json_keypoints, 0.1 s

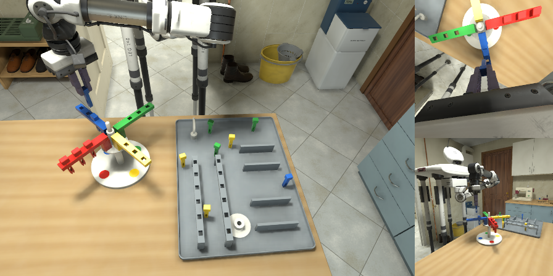R 575 -214 271, 1 2 -100, 71 -71 0, 14. Base. Camera 1158 36 761, -62 11 -78, 10 99 5
{"arm": {"points": [573.5, -215.7, 390.9, 563.3, -201.6, 270.9, 587.1, -225.5, 270.9]}, "base": [0.0, 0.0, 0.000]}

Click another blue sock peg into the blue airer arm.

{"arm": {"points": [565.8, -234.5, 373.9, 560.5, -225.7, 253.9, 574.5, -240.0, 253.9]}, "base": [0.0, 0.1, 0.000]}
